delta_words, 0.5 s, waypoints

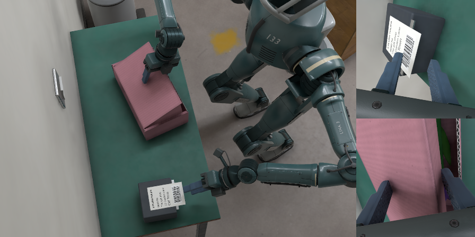R -104 1523 808, -30 94 -16, 84 34 43, 69. L 17 1559 415, -84 53 -14, 52 85 9, 36. Base. Camera 1648, -1 92 39, 100 2 0

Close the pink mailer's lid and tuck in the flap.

R right 4 down 4 away 5 tipaway 3 cw 1 tipright 6 close 1 L left 6 down 2 near 2 tipaway 0
